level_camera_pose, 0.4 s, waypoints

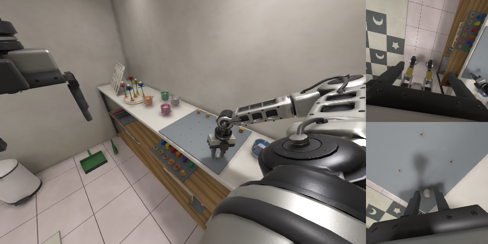R 168 471 395, 0 100 0, 99 0 12, 34. L -247 135 179, 0 100 0, 71 0 71, 110. Base. Head -45 35. Camera 506, 0 57 82, 100 0 0
R542618349500600500599500512034 L438534295500600500571500571110 B500500500 E500500

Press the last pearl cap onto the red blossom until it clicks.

R542618349500600500599500512000
